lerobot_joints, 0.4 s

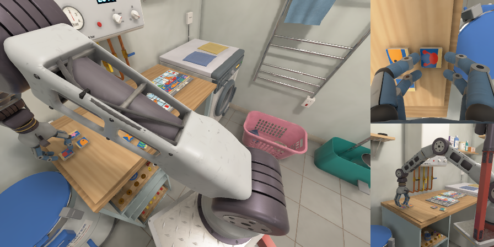R joints -40 51 76 -1 53 -73, 816 437 850, 1 -1 -100, -40 92 -1, 42, tips 18 -29 147, 18 30 146, -18 29 146, -18 -29 147. Torso joints 376. Base. Camera 291 149 1345, 56 -35 -75, -53 -85 0
{"j1.pos": -40.2, "j2.pos": 50.9, "j3.pos": 75.5, "j4.pos": -0.9, "j5.pos": 53.5, "j6.pos": -72.6, "grip.pos": 34, "thumb_x.pos": 18.3, "thumb_y.pos": -28.8, "thumb_z.pos": 146.6, "index_x.pos": 18.4, "index_y.pos": 29.5, "index_z.pos": 146.4, "middle_x.pos": -18.4, "middle_y.pos": 29.0, "middle_z.pos": 146.4, "ring_x.pos": -18.4, "ring_y.pos": -28.9, "ring_z.pos": 146.5, "t1.pos": 376.1, "forward.pos": 0.0, "left.pos": 0.0, "turn_left.pos": 0.0}

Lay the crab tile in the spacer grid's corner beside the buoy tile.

{"j1.pos": -40.1, "j2.pos": 51.3, "j3.pos": 75.9, "j4.pos": -0.8, "j5.pos": 52.7, "j6.pos": -72.1, "grip.pos": 34, "thumb_x.pos": 18.3, "thumb_y.pos": -29.2, "thumb_z.pos": 146.2, "index_x.pos": 18.4, "index_y.pos": 30.2, "index_z.pos": 146.3, "middle_x.pos": -18.4, "middle_y.pos": 29.6, "middle_z.pos": 146.4, "ring_x.pos": -18.4, "ring_y.pos": -29.0, "ring_z.pos": 146.5, "t1.pos": 376.1, "forward.pos": 0.2, "left.pos": 0.0, "turn_left.pos": 0.0}
